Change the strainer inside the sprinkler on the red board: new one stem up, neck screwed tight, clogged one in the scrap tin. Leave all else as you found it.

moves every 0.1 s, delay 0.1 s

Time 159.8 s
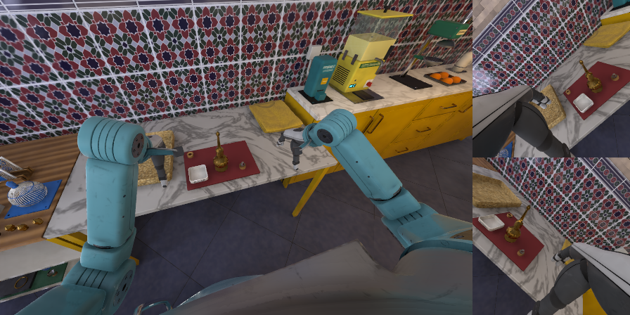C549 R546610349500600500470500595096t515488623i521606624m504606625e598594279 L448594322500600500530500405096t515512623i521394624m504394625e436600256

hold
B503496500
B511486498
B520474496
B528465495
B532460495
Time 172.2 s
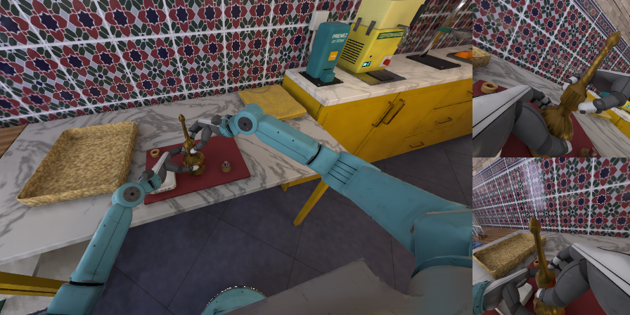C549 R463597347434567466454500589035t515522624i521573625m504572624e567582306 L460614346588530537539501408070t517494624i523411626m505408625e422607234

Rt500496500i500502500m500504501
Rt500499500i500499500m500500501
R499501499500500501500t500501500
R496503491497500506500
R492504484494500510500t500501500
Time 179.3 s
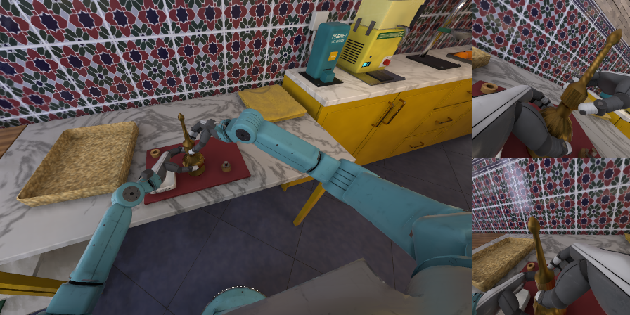C549 R463597347429567478470500595042t515518624i521575626m504576625e568585304 L460613346588530537539501408070t516495624i522412625m505409625e421607234

R497501496499500503500
R490503487497501509500
R486504491496502510500
R486503512498503506500
R500502526499503502500m500497500
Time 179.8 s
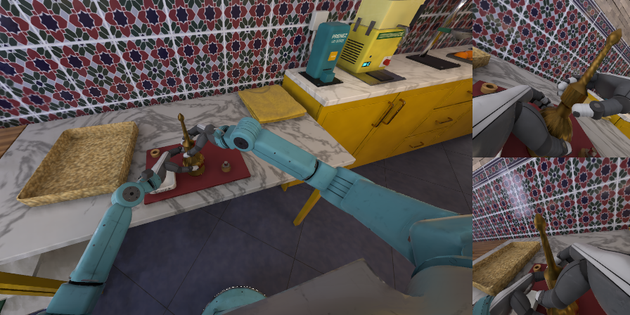C549 R458597344422558477472501596043t515518624i521575626m504577626e567589301 L460613346588530537539501408070t516495624i522412625m505409625e421607234

R527500522500503501500
R541500505500503500500e536499494
R532500484500503500500e533505487
R503501472500503500500e509511487
R472501479500503500500
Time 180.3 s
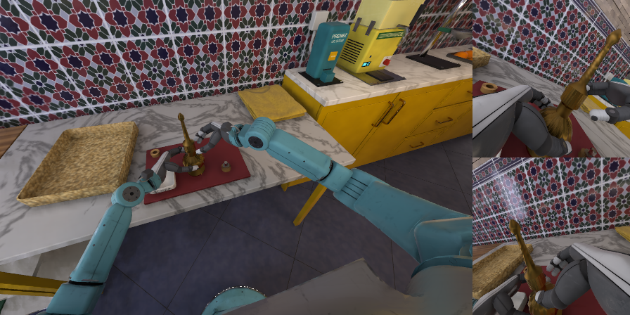C549 R469597346420557481477500597042t515518625i521575626m504575626e575589299 L460613346588530537539501408070t516495624i521411625m505409625e421607234

R461501497500502500500
R468501516499501500500
R495501525500502500500i501496499m500497499
R528500520500503500500i500499500
R541501503500503500500
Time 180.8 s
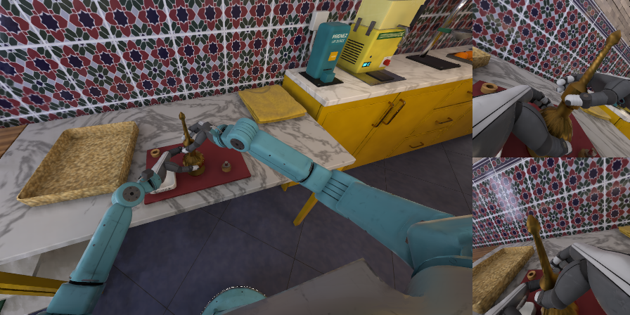C549 R460597350419557485482500598044t517515625i521574625m504575625e564591299 L461613346588530537539501408070t517495624i522412625m505409625e422607234

R529501481500503500500t497505499i500501500
R501501471500503500500
R471500482500503500500e475510495
R460500501500502500500
R470501519500501500500i500495500
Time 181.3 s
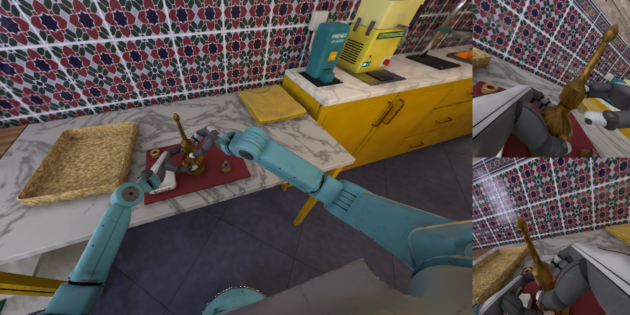C549 R463597344419557491489500599044t515519624i521580625m504576625e569595294 L459613346588530538539501408070t516495624i522412625m505409625e421607234

R497501525500502500500i500496500
R530500517500503500500i500499500 Lt502461493i498524498m499514498
R540500499500503500500
R527501479500503499500
R498500472500502500500e502511488
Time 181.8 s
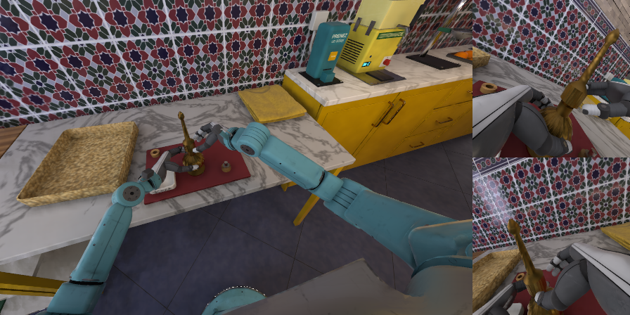C549 R468597348418557494493500600043t515517624i521575625m504575625e569594295 L460613346588530537539501408070t517494624i522411625m505408625e421606234

R470500484500503500500e473508496
R461501504
R472501520499501500500
R499501525499502500500i500496500
R531500515500503500500i500499500
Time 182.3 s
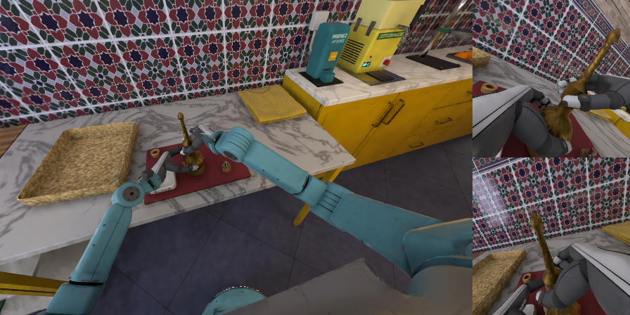C549 R458597348418557498497500600042t515518624i521576625m504575625e561596294 L460613346588530537539501408069t517495624i522412625m504409625e422607234

R540501496501503500500
R525501476500503500500e525510484
R496500472500503500500
R468501487500503499500
R461501507500502500500
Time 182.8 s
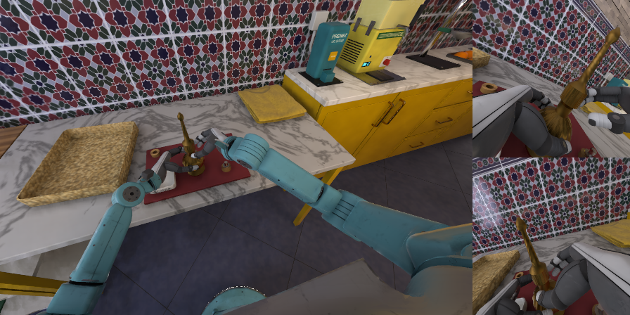C549 R466597343418557503504500600042t515518624i521576625m504575625e568599290 L460613346588530538539502408069t517494624i522411625m504408625e421607234

R474502522499501500500
R503501525499502500500m500497500
R533500512500503500500e527498501
R539501492500503498500e534503493
R521500475500503495500t500505500e517506490 Lt498462493i498526498m501515499
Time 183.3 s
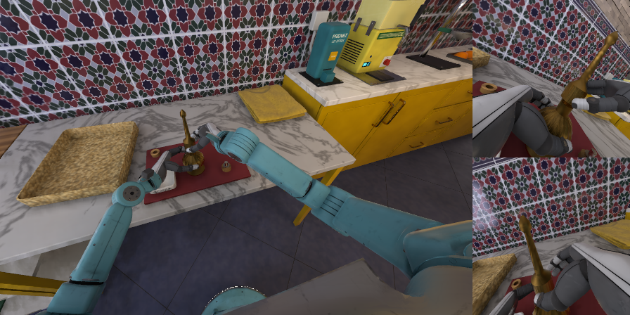C549 R466597350419558507508500600045t515515624i521575625m504575625e562598292 L460613346588530537539501408069t518494624i522411625m504408625e422606234

R496498476499503493500
R480497497499503492500
R478497512499502493500t500499500
R486498510t500499500
hold
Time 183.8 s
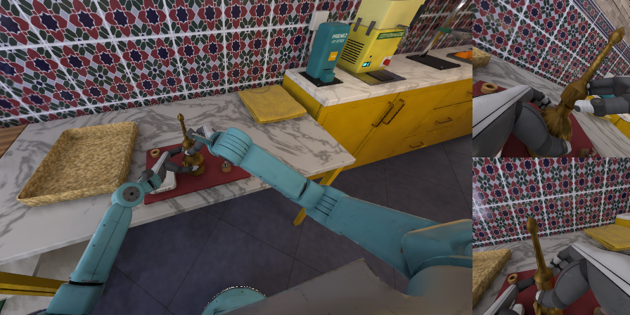C549 R463596346426567509513500599042t515519624i521575625m504575625e558597293 L460613346588530537539501408069t516494624i523412626m505408625e422607234

hold
hold
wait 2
R500502501 Lt502462493i497525497
hold
hold
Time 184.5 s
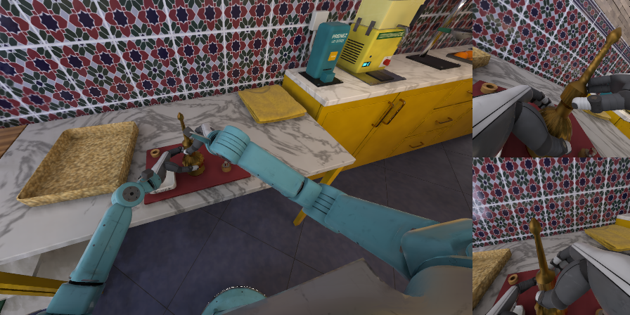C549 R462596346426567509513500599042t515518624i521575625m504575625e556597293 L460613346588530537539501408069t516494624i523412626m505408625e421607234

hold
R500501501t500505500i500495500m500495500
R499501502
Ri500495500m500495500
R500500501500498500500t500504500i500495500m500495500
R500500501500492500500t500501500i500499500m500499500
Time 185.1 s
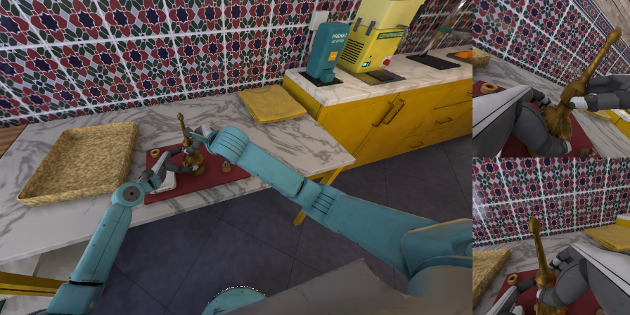C549 R462596347426567509513500599034t515522624i521570626m504570626e556597293 L460613346588530537539501408069t516494624i522412626m505408625e421607234

R499501502500485500500t501514497i500492498m500496498
R499501503500481500500t502527492i499483495m500491497
R500500503500480500500t504535487i499477492m501488495
R500500503500480500500
R499500503500480500500t504534487i499476492m501486496
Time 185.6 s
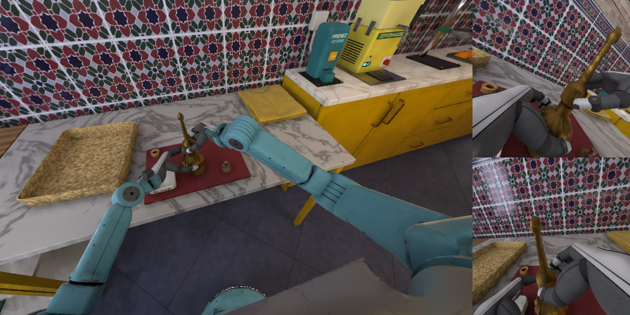C549 R462596347427567487483500599030t515524624i521569625m504569625e563592298 L460613346588530537539501408069t516494624i522412626m505408625e421607234

R499500503499480500500
R499500503499480500500
R499500503500481500500
R499499503500482501500 Lt503462493
R499497502499488501500
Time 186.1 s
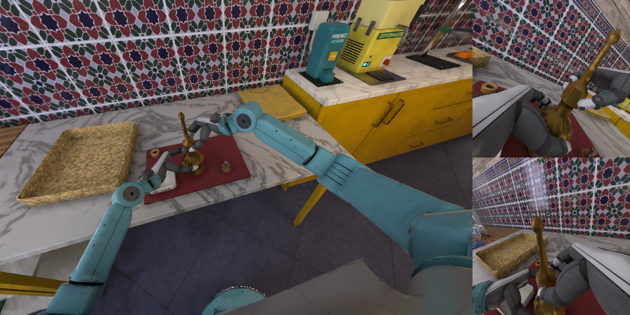C549 R462596347436567462449500586029t515524624i520569625m504569626e565583306 L460613346588530537539501408069t516494624i523412626m505408625e421607234

R499495501
R500495500
R500495500
hold
hold
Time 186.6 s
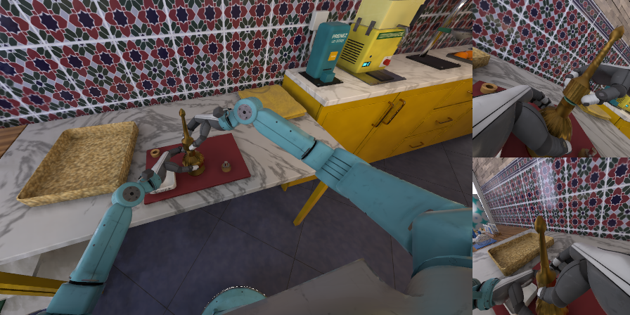C549 R462594347439567457443500582029t515524624i520569625m504569626e563581308 L460613346588530537539501408069t516494624i523412626m505408625e421607234

hold
R500490501 L501504500t501480499i498513500m500508500
R502481503 Lt500501500i500501500m500501500
R512484513501501499500 L501502500i500499500m500499500
R522495524502502499500 L501501499t500501500i500499500m500499500
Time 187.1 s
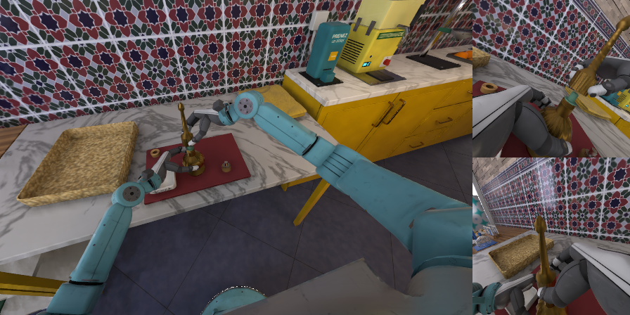C549 R463589348439567458443500582029t515524624i520569625m504569626e564579309 L460613346588530537539501408072t517496624i523411626m505407625e422606234

R529507533502503499500 L501498500498501503500i499499500m500498500
R532516536501504499500 L501495500498502507500t500502500i499497500m500497500
R532524535501504498500 L501491501498504511500t500509499i499491500m500491500
R531530533502504498500 L501489501498505514500t499505500i499494500m499495500
R528535531502503499500 L501487501497505516500t499507500i499493500m499492500
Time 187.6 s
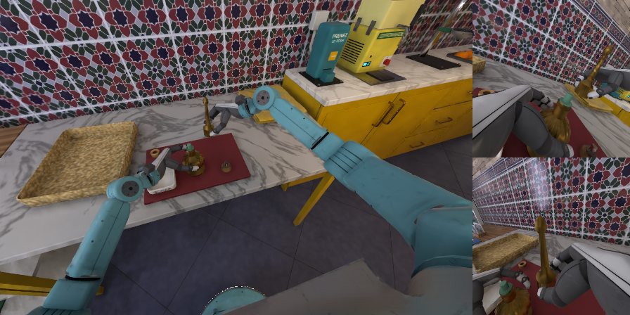C549 R478596366438570463448499586029t515524624i520569625m504569626e568577309 L461611346585542532535502406086t516502624i522403626m505400625e420605235

R526537529501503499500 L501487501497505517500t499503500m499496500
R523536526501503499500 L501486501497505517500t500503500i499497499m500497500
R521532523502503498500 L501486501497505517500t500499500i499503500m500504500
R517525518 L502486501497506518500t500496501i500499500m500502500
R512518513501502499500 L502486502497506518500t500488502i500501501m500503501
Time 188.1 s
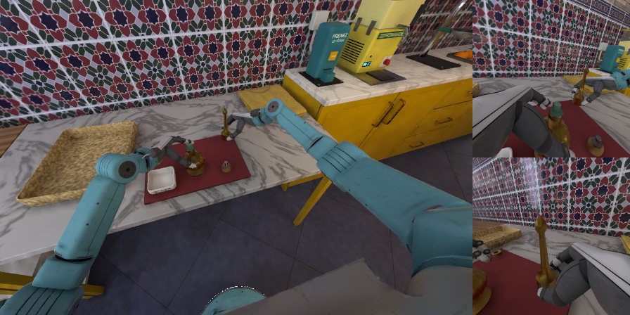C549 R491614380438572468452498588029t515524624i520569625m504569626e564577309 L461605346570568522525507403091t515506624i521403627m504398625e416600244

R506510507 L502487502497505517500t500495500i500498499m500504500
L503487501497505517500t500496499i500505499m500508500
R500500500 L503486501497506518500t500500499i500508499m500511500
L503486501496506518500t500496500i500509499m500512500
L503487501496505517500t500495500i500510500m500511500
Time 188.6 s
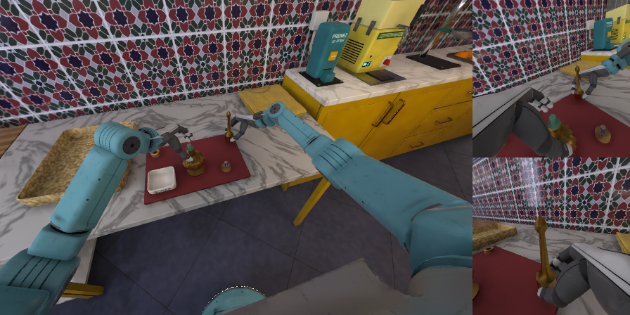C549 R493618383438572469454498589029t515524624i520569625m504569626e561576310 L461599346545588512512507401074t515498624i521409626m504408625e414590255

L503487501497505517500t500493500i500505500m500506500
L503487501497506518500t500489500i500508500m500505500
L503487501497506518500t500489500i500507500m500507500
L502488501497505516500t500489500i500511500m500511500
L502489500498504514500t500496500i500504500m500503500
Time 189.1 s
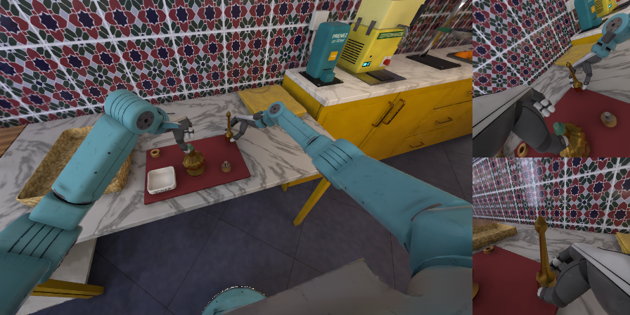C549 R493618383438572469454498589029t515524624i520569625m504569626e561576310 L461592346515599503501503400049t515484625i521421626m504421625e415579266

L502492500498503511500t501484497i500512498m500506498
L502495500498502508500t500498500i500504500m500504500
L501497500499502504500t500499500i500502500m500504500
L500498501500501502500t500497500i500503500m500501500
Lt501482495i500512497m500505498
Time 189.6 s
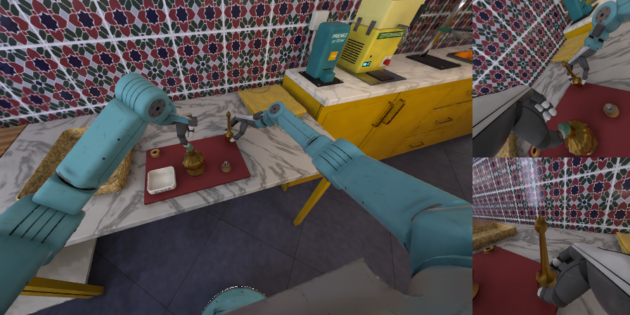C549 R493618383438572469454498589029t515524624i520569625m504569626e561576310 L461589346500600500496500400032t516477624i521430625m504428625e418572271

Lt500498500i500501500m500501500
Lt499507501i500495501
hold
hold
Rt503534487i500476492m500487495
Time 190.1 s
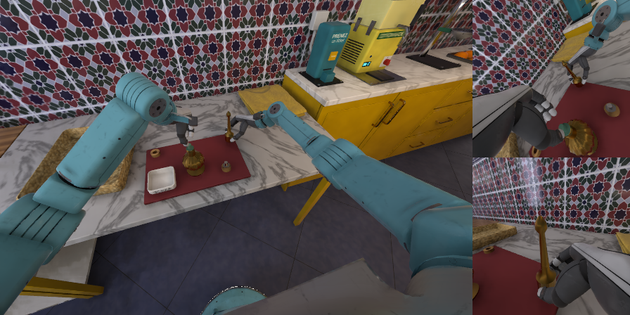C549 R493618383438572469454498589029t515524624i520569625m504569626e561576310 L461589346500600500496500400030t515476624i521431625m504430625e418572271

hold
R500499499
hold
hold
hold
L500507500
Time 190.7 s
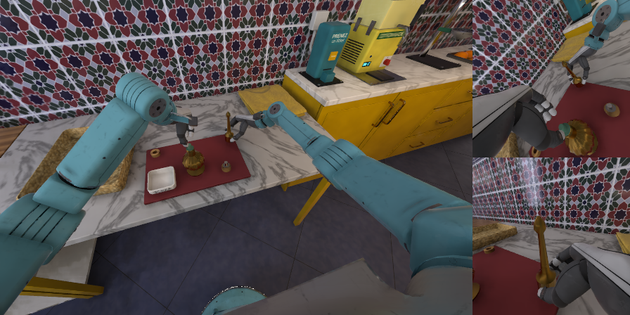C549 R493618382438572469454498589029t515524624i520569625m503568625e561577310 L461589346500600500496500400031t515476624i521430625m504430625e418572271

L500513500t501495500i500503500m500501500
L500516500t500497500m500503500
L500514500t501496500m500501500
L501508499t500500501m500501500
L501503499t500498500i500502500
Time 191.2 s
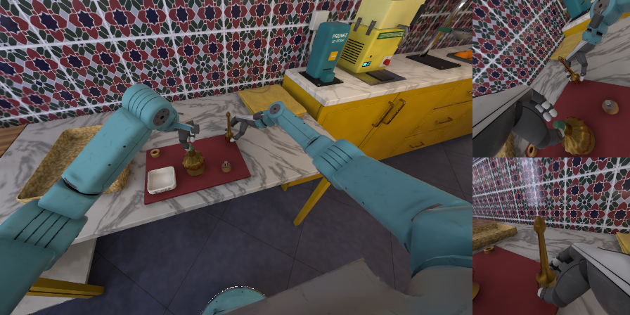C549 R493618382438572469454498589029t515524624i520569625m503568625e561577310 L461595347500600500496500400026t515473624i521433625m504432625e418575270

L500500500t500492498i500506498m500503499
Lt500498500i500502500m500504500
Lt500498501i500503501
Lm500503501
Lt500497500i500504500m500504500
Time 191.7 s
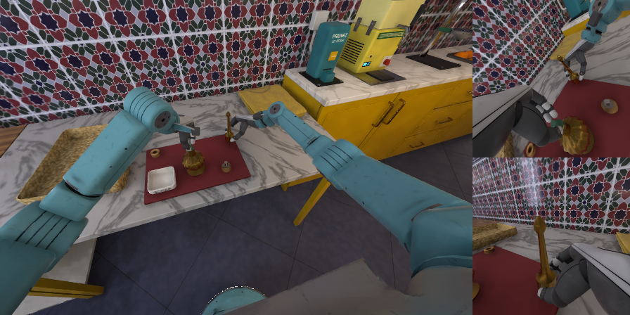C549 R493618382438572469454498589029t515524624i520569625m503568625e561577310 L462596346500600500496500400018t515469624i521437625m504435625e418575270

Lt500495500i500506500m500504500
Lt500495500i500506500m500505500
Lt500496500i500506500m500504500
Lt500501499i500501499m500505500
Lt500501499m500505500
